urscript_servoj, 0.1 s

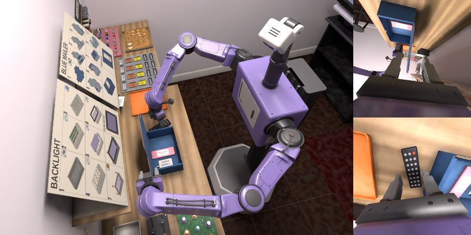R joints 107 35 59 90 -52 -83 52, 544 -170 62, 0 0 -100, -37 93 0, 51. L joints 87 41 109 57 -19 -106 -38, 633 206 250, 0 -77 -64, 100 0 0, 50. Torso joints 726. Base. Camera 557 615 1184, -8 -57 -82, -97 23 -6
servoj([1.8640, 0.6082, 1.0365, 1.5788, -0.9034, -1.4460, 0.9002]) # right
rq_move(117) # right
servoj([1.5176, 0.7175, 1.8975, 0.9872, -0.3402, -1.8579, -0.6649]) # left
rq_move(120) # left
set_torso([0.726])
set_base([0.000, 0.000, 0.0000])

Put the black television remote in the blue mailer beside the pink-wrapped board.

servoj([1.8569, 0.6046, 1.0317, 1.5771, -0.9144, -1.4335, 0.9003]) # right
servoj([1.5176, 0.7181, 1.8976, 0.9886, -0.3399, -1.8577, -0.6642]) # left
set_base([0.000, 0.000, -0.0005])
